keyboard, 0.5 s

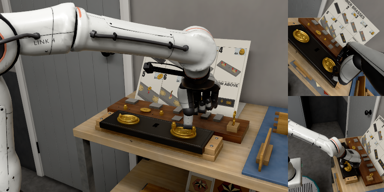R 122 395 760, -1 100 0, 26 0 96, 8, tips 24 45 154, 25 88 157, 9 62 105, -14 57 94, -30 55 84. Base. Camera 471, -1 37 93, 100 3 0

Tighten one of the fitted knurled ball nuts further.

> a18 f1 w9 e19
